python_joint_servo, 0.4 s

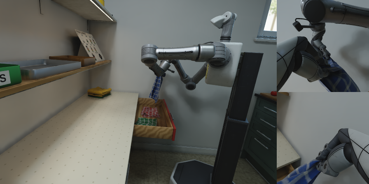R joints 26 26 -13 131 -5 -109 56, 604 -320 1130, 34 0 -94, 78 -56 28, 0, tips 16 36 134, 25 51 135, 7 53 136, -12 52 131. L joints 80 39 -97 111 -40 -26 110, 528 -170 1128, 39 -58 -72, -11 75 -66, 0, tips 17 -40 135, 26 -52 135, 7 -53 137, -11 -51 131. Torso joints 822. Base. Camera 77 1258 1313, 42 -87 -26, -89 -45 7
right.servo_j([0.461, 0.460, -0.232, 2.281, -0.095, -1.904, 0.980])
right.gripper.move(0.000)
right.move_thumb(0.016, 0.036, 0.134)
right.move_index(0.025, 0.051, 0.135)
right.move_middle(0.007, 0.053, 0.136)
right.move_ring(-0.012, 0.052, 0.131)
left.servo_j([1.400, 0.672, -1.695, 1.942, -0.695, -0.457, 1.927])
left.gripper.move(0.000)
left.move_thumb(0.017, -0.040, 0.135)
left.move_index(0.026, -0.052, 0.135)
left.move_middle(0.007, -0.053, 0.137)
left.move_ring(-0.011, -0.051, 0.131)
torso.move(0.822)
base.move(0.000, 0.000, 0.000)

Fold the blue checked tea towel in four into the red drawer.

right.move_thumb(0.017, 0.048, 0.130)
right.move_index(0.023, 0.045, 0.132)
right.move_middle(0.006, 0.047, 0.134)
left.move_thumb(0.019, -0.063, 0.126)
left.move_index(0.022, -0.040, 0.130)
left.move_middle(0.006, -0.044, 0.132)
left.move_ring(-0.011, -0.052, 0.131)
